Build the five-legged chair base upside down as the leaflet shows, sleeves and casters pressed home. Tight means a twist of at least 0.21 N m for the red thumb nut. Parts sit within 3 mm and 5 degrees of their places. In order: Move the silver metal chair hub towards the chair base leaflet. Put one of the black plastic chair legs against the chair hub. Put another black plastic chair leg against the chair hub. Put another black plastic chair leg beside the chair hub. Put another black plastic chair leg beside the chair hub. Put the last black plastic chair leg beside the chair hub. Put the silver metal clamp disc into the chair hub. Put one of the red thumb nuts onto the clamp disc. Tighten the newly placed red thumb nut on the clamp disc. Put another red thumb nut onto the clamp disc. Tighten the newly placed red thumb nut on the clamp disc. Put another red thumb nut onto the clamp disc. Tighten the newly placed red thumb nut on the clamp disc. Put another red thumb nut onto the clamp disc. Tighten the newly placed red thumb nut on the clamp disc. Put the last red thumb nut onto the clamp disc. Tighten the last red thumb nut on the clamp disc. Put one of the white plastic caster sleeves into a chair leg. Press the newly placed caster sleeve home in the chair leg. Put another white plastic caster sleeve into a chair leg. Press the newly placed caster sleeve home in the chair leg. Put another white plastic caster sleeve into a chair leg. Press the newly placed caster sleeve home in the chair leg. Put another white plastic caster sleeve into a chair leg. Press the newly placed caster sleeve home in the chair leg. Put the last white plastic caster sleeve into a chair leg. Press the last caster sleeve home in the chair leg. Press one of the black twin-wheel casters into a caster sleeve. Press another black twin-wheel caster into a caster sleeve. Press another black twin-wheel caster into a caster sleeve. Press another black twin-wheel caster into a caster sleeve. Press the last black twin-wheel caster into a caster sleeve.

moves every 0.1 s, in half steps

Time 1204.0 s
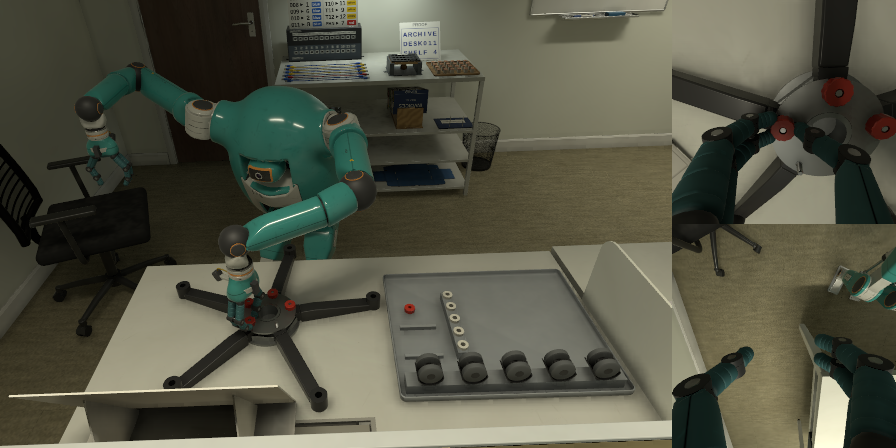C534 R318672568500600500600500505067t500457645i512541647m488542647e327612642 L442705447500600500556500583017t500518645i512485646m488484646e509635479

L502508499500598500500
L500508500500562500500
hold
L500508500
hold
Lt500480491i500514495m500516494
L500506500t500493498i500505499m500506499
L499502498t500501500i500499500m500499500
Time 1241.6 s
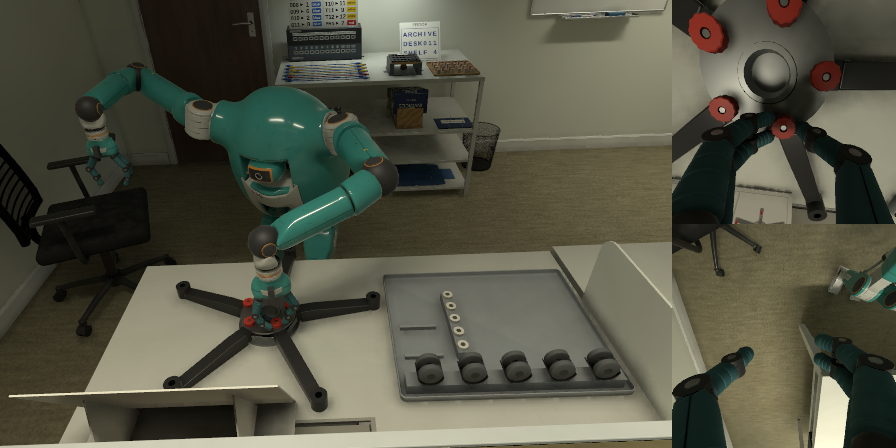C534 R318672568500600500600500505067t500457645i512541647m488542647e327612642 L459705445500600500599500515022t500522646i512483647m488483646e521628482

L500502500500524500500i500499499m500504500
L500502500500542500500t500498499i500502499m500500499
L500502500500570500500t500488496i500511497m500507497
L500504500500594500500t500478491i500518494m500514494
L500504500499602498500t500476489i500519492m500517493
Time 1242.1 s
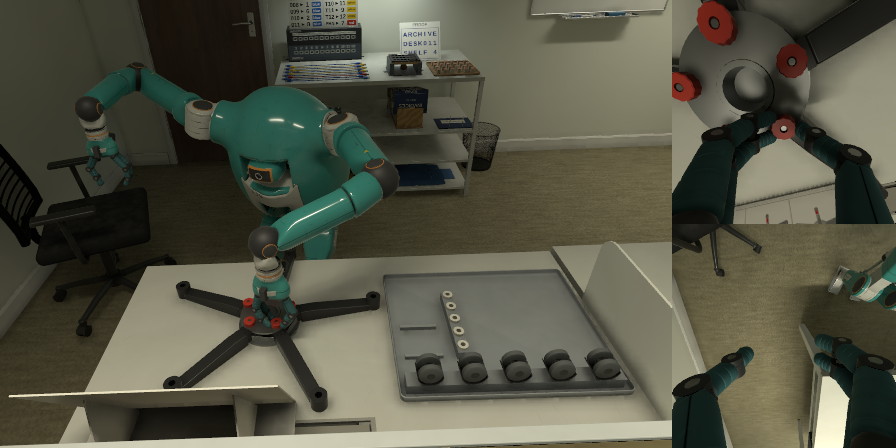C534 R318672568500600500600500505067t500457645i512541647m488542647e327612642 L459705445500600500589500455018t500519645i512484646m488485646e522629482

L500504500499604498500t500481492i500516494m500513495e497500499
L500504500499604498500t500479491i500518493m500515494
L500506500499606498500t500477489i500520492m500517493
L500508500499606498500t500474487i500522491m500519492
L500508500499604498500
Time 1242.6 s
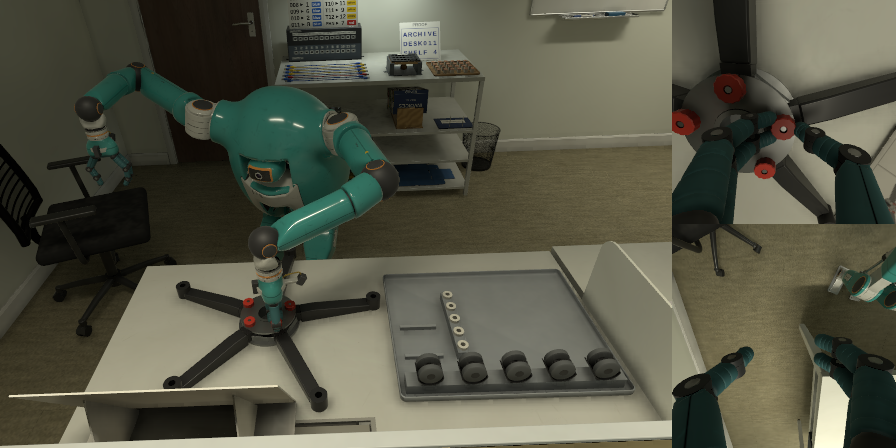C534 R318672568500600500600500505067t500457645i512541647m488542647e327612642 L458705445500600499511499401017t500519645i512484646m488485645e522630482

L500508500500606500500
L500508500502606499500t500475488e497502499
L500508500499604498500
L500508500499604498500
L500508500499606498500
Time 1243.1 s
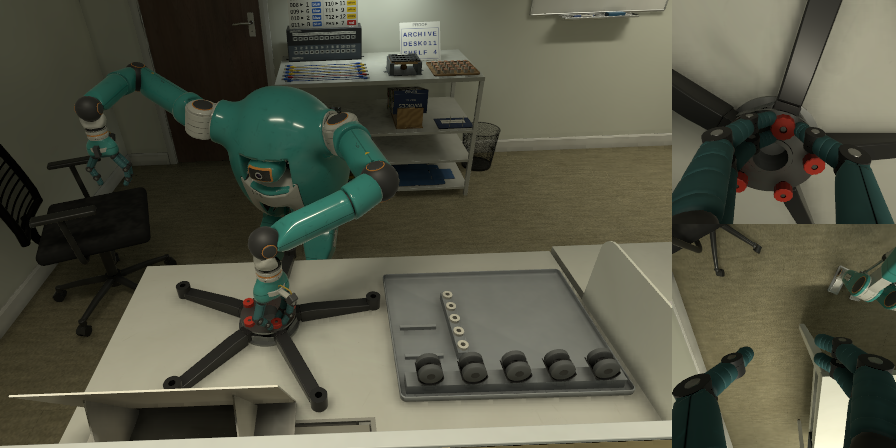C534 R318672568500600500600500505067t500457645i512541647m488542647e327612642 L458705445500600500423500437017t500519645i512484646m488485645e522631482

L500508500500604500500
L500508500500604500500
L500508500500606500500e500500500
L498508501500604500500
L498508501500604500500
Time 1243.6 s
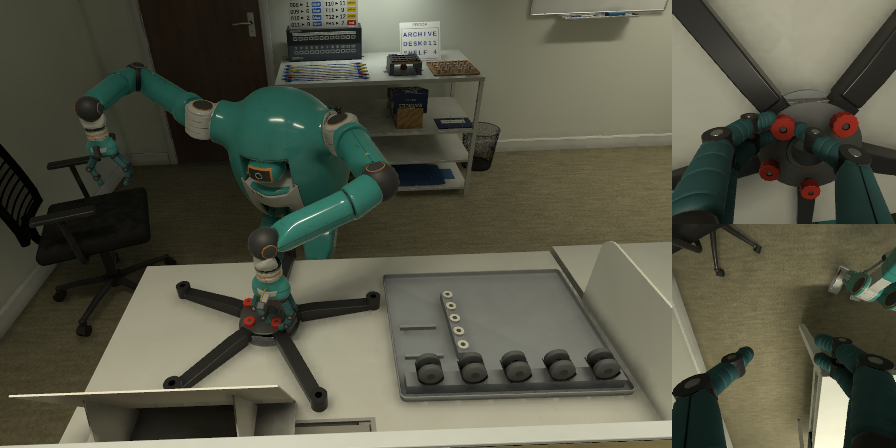C534 R318672568500600500600500505067t500457645i512541647m488542647e327612642 L458705446500600501402500521017t500519645i512484646m488485645e522631482

L500508500498606501500
L498508501500606500500
L498508501500606500500
L498508501500604500500
L498508501500604500500e497500499
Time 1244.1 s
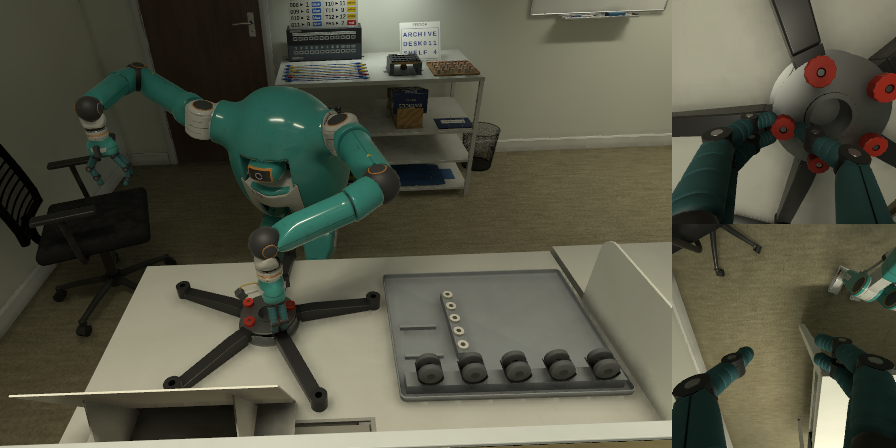C534 R318672568500600500600500505067t500457645i512541647m488542647e327612642 L459705446500600500473500596017t500519645i512484646m488485645e522633482

L498508501500606500500e497498499
L500508500500606500500
L500508500499604498500
L500508500501606497500
L500508500502598499500
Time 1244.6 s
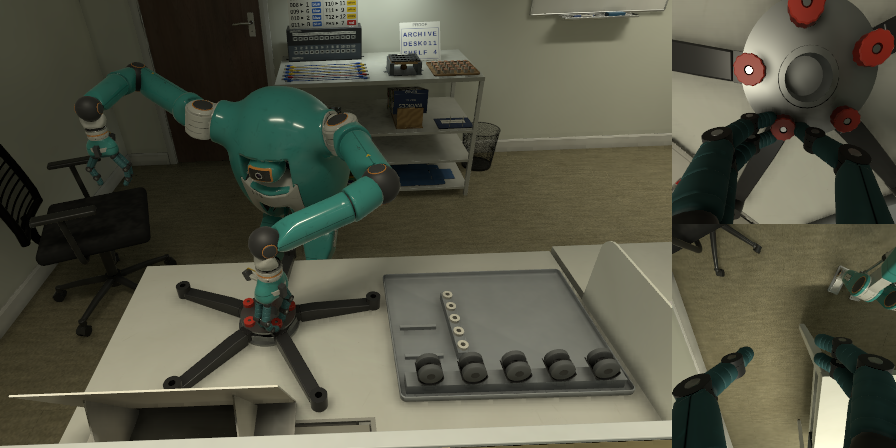C534 R318672568500600500600500505067t500457645i512541647m488542647e327612642 L459705445500600500566500575017t500519645i512484646m488485645e522633482

L499508503500562500500
L499508503
hold
L499508503502500499500
hold
Lt500481492i500517494m500514495
L501506502502498499500t500493498i500506499m500505499
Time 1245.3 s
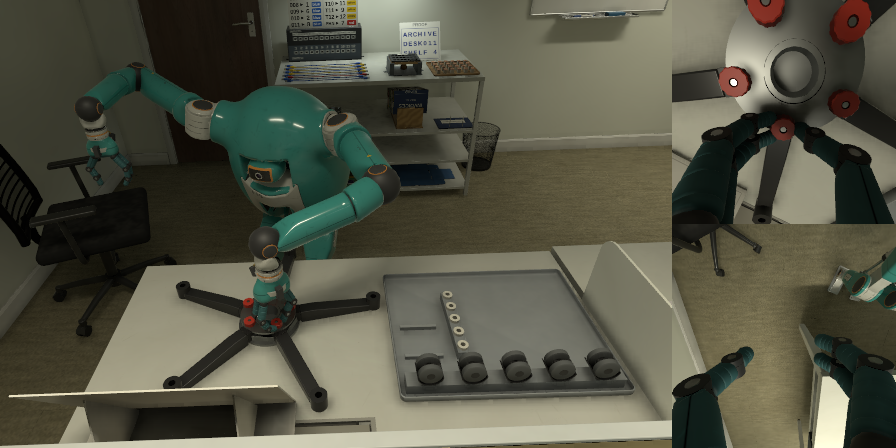C534 R318672568500600500600500505067t500457645i512541647m488542647e327612642 L459705445500600500579500562017t500519645i512484646m488485646e523633482

L500502500502496499500t500501500i500499500m500499500
L498500501500496500500t500502500i500498500m500498500
L498498501501488502500t500503500i500497500m500497500
L500498500501452502500t500503500i500497500m500497500
L500498500500414500500i500497500m500497500e497492499
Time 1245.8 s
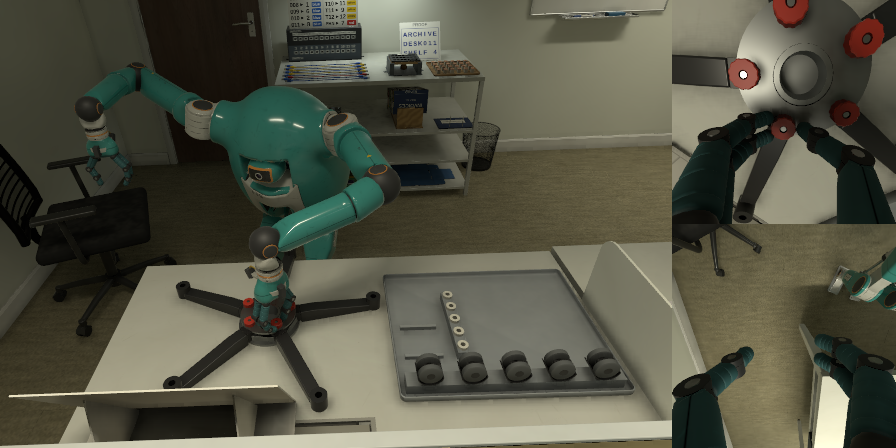C534 R318672568500600500600500505067t500457645i512541647m488542647e327612642 L459705445500600500560500580025t500523645i512480647m488481646e523633482

L498500501500396500500t500500499
L498500501501392502500t500501500i500497500m500497500
L498500501501392502500m500497500
L500500500500392500500i500498500
L500500500500392500500e497494499
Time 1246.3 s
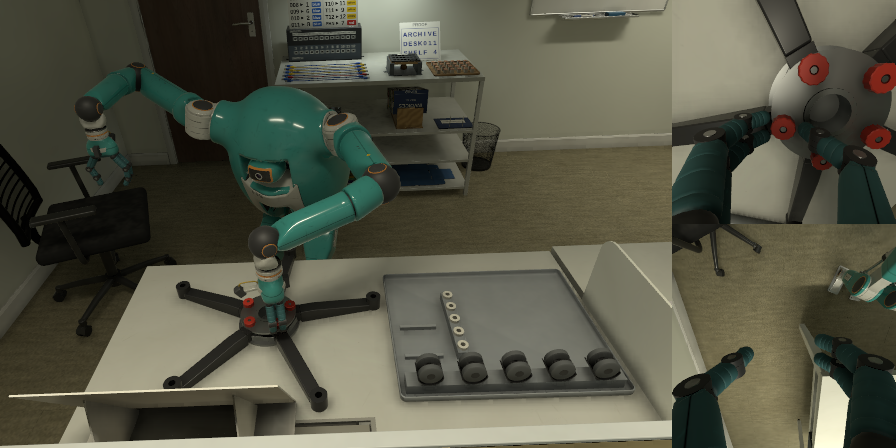C534 R318672568500600500600500505067t500457645i512541647m488542647e327612642 L458705445500600500473500596030t500524645i512477647m488477646e522632482

L497500499500392500500m500499500
L497500499501392502500t500501500
L499502498501392502500
L501500497500392500500
L500500500500392500500e495492498
